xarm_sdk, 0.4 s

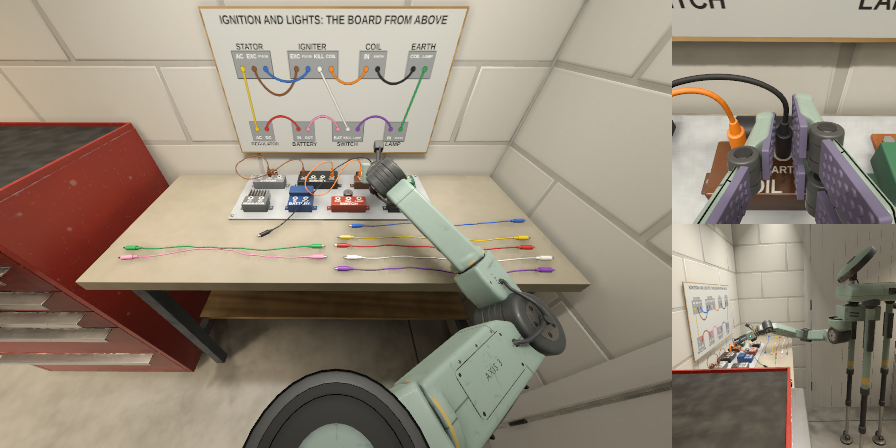R 903 -114 70, 91 -1 -42, 0 -100 0, 10. Base. Head 0 43. Camera 237 0 443, 73 0 -68, 0 -100 0
arm.set_servo_cartesian([902.8, -114.0, 70.2, 179.7, -65.4, 0.0])
arm.set_gripper_position(74)
base.move(0.0, 0.0, 0.0)
head.move(0.1, 43.0)

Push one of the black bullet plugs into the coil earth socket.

arm.set_servo_cartesian([902.7, -113.9, 69.2, 179.9, -64.2, -0.2])
arm.set_gripper_position(146)
base.move(0.1, 0.0, 0.0)
